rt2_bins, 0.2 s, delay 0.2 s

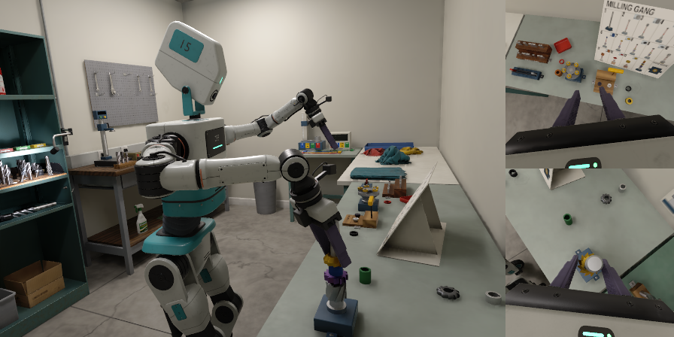R 569 -395 956, 33 24 -91, 58 -81 0, 57. L 570 381 1121, 47 7 -88, 14 -99 0, 48. Base. Camera 570 -1163 1325, -24 95 -19, 97 23 -7

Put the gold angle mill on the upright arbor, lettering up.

0 128 128 128 128 128 128 112 128 128 128 128 128 128 160 128 128 128
